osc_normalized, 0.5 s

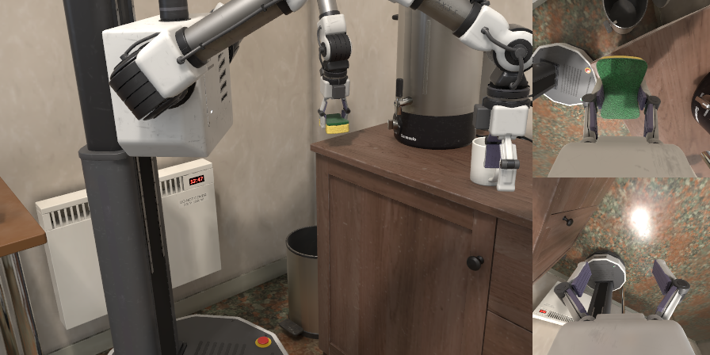R 679 -248 940, 0 0 -100, 0 -100 0, 96. L 371 371 865, -4 17 -98, 94 33 1, 49. Camera 450 -1175 1301, -17 92 -36, 99 16 -5

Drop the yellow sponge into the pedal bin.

[0.002, -0.001, -0.002, 0.000, 0.000, 0.000, -1.00, -0.005, -0.004, 0.056, -0.004, 0.002, 0.000, 0.03]
